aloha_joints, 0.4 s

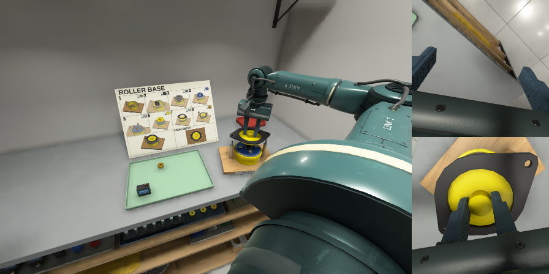R joints 62 100 -61 96 -85 90 -110, 317 -574 146, -1 0 -100, 96 28 -1, 28. L joints 104 25 -70 89 -77 115 -111, 442 98 324, 0 0 -100, 0 100 0, 110. Torso joints 350. Base. Head -48 35. Camera 88 -65 495, 55 -61 -57, -74 -67 0
[1.812, 0.439, -1.229, 1.557, -1.337, 2.009, -1.933, 1.00, 1.075, 1.754, -1.072, 1.672, -1.480, 1.578, -1.918, 0.26, 0.350, 0.000, 0.000, 0.000, -0.835, 0.609]

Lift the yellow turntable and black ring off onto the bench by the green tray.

[1.812, 0.440, -1.229, 1.558, -1.336, 2.009, -1.933, 1.00, 1.092, 1.710, -1.005, 1.714, -1.489, 1.660, -1.834, 0.00, 0.350, 0.000, 0.000, 0.000, -0.835, 0.609]
